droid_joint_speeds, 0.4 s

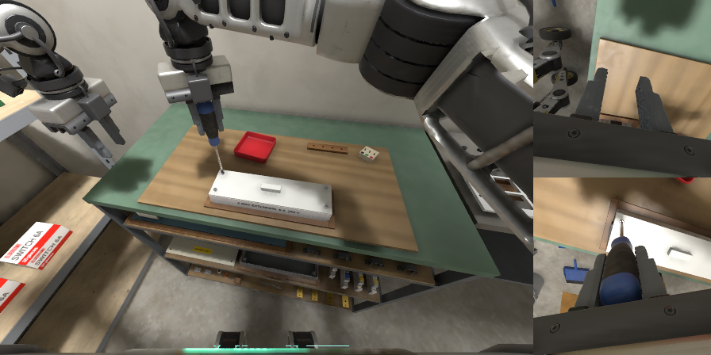R joints 102 -12 -92 56 -78 93 -131, 457 117 207, 0 0 -100, 33 -94 0, 29. L joints 124 61 -127 99 -75 82 111, 441 338 169, 0 0 -100, 98 -19 0, 33. Torso joints 462. Base. Head 0 50. Camera 116 0 450, 64 0 -77, 0 -100 0

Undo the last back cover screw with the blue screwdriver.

[0.10, 0.00, -0.12, 0.00, 0.15, -0.06, 1.32, 1.00, 0.00, 0.00, 0.00, 0.00, 0.00, 0.00, 0.00, 0.70, 0.001, 0.000, 0.000, 0.000, 0.00, 0.00]
